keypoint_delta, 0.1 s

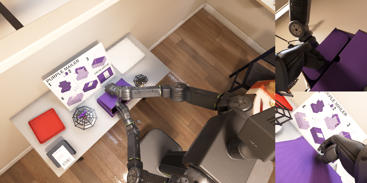R -29 1079 381, -12 99 8, -83 -14 54, 10, tips 12 31 102, 18 53 105, 3 54 105, -11 54 102, -23 56 92. L 48 1090 303, -52 47 71, 8 86 -51, 0, tips 11 -37 103, 19 -42 106, 3 -42 105, -10 -40 101, -23 -44 92. Base. Camera 1194, 14 93 34, 99 -15 0

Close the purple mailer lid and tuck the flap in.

R501506499520504488483498513t502477503r500500500l500500500 L499499501499501500499501500t501499499i500502499m500499500r500499501l500499500 B500500500
